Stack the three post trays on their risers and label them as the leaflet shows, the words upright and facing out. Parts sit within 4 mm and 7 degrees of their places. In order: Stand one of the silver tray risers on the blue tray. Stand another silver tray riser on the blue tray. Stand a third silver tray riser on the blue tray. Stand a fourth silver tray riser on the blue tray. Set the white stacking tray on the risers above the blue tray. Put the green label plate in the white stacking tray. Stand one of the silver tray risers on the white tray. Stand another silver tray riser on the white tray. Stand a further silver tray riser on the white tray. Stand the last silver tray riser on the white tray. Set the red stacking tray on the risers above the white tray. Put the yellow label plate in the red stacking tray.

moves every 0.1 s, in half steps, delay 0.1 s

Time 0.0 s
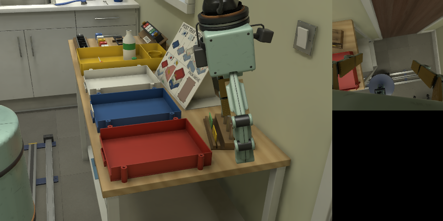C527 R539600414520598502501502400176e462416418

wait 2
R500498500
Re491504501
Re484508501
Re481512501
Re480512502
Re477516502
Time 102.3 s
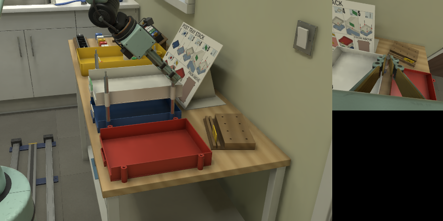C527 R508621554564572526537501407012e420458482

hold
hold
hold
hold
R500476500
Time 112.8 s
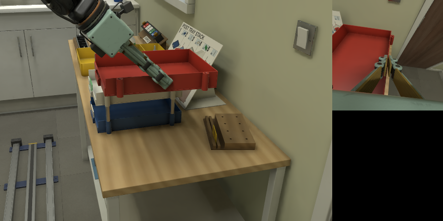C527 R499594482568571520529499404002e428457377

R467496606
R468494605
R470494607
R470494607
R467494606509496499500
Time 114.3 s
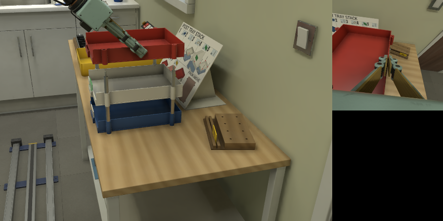C527 R479596547569569523531501405002e419485422

R500496500504500502500
hold
R500498500506500501500
hold
hold
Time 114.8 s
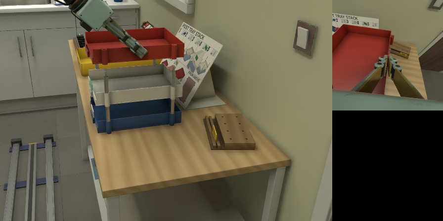C527 R479596547568569523531501405002e419484421

hold
hold
R498508501
R500516503
R500522503
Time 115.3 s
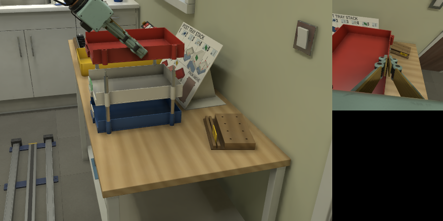C527 R479596547568569524531502405002e420485422

R498518501
R498516501
R500514500
R499516498
R499518498
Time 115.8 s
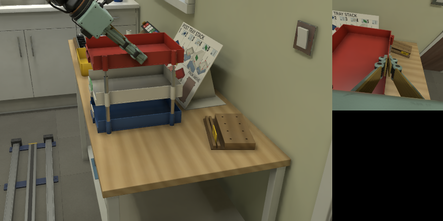C527 R479602548568569524531502405002e419487424

R499520498
R500520500501500502500
hold
R500502500
hold
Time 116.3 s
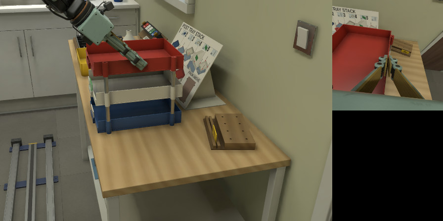C527 R479607547568569523531502405002e420488426

hold
R498500501500500500516
hold
R500500500
hold
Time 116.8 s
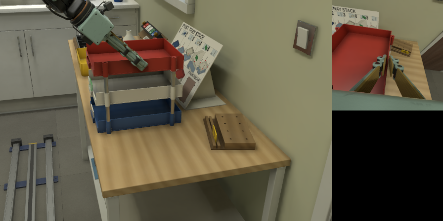C527 R479607547568569523531501405012e419489426

hold
hold
R500474500500500500540
R502446499500502500540
R507414493500506500540
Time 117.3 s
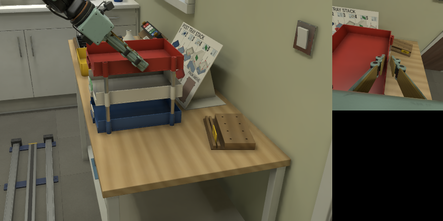C527 R479605547568569523531501405023e420488425

R517406486500510500540
R542422469499512498533
R565454450499514498500
R580502440499514496500
R581536441499512496500
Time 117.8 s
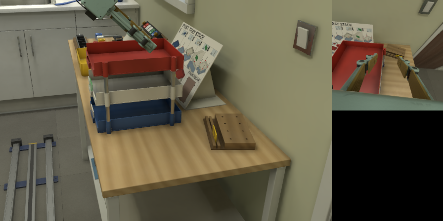C527 R487586541570569518523501403081e423481418

R580558447498510497500
R586566455499510498500
R588566465499510498500
R588564475499510498500
R592566485499510498500
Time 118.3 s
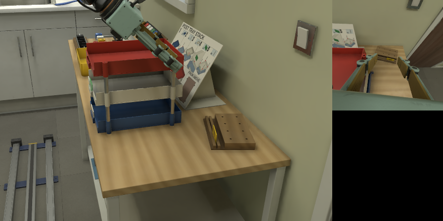C527 R508599528572568511514501401081e433482418

R590566493499510498500
R587572498499508498500
R576576501499508498500
R559578500500506497500
R542576500
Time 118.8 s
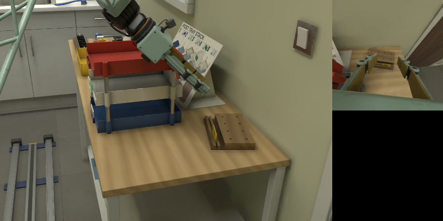C527 R531617526573568504505500400081e446494428

R529574499
R523574501
R513576501
R507572500
R503558500
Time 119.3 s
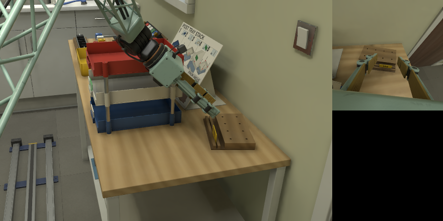C527 R539637526574567503504500400081e452505436

R501542502
R500522500
hold
hold
hold
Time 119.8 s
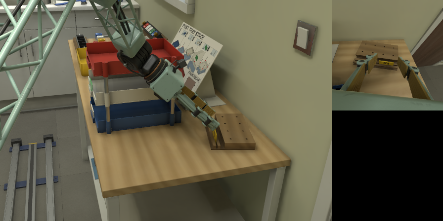C527 R540647526574567503504500400081e453510440

R508526501
R518550502
R522558504
R516540501
R506518501
